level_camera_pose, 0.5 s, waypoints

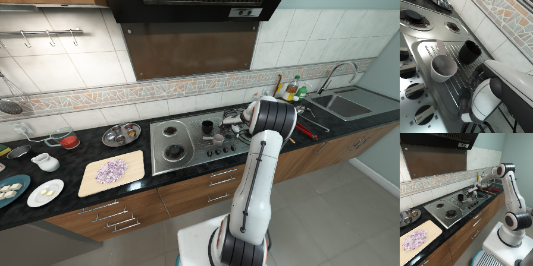R 205 665 707, 1 100 -3, -74 3 68, 29, tips 23 31 155, 23 101 156, 9 62 105, -14 57 94, -30 56 85. Base. Head -16 42. Camera 679, 0 67 74, 100 0 0
R551666427501600497426503568029t500500500i500500500m500500500r500500500l500500500 B500500500 E500500

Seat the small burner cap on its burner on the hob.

R552669426501600497425503567029r500500499
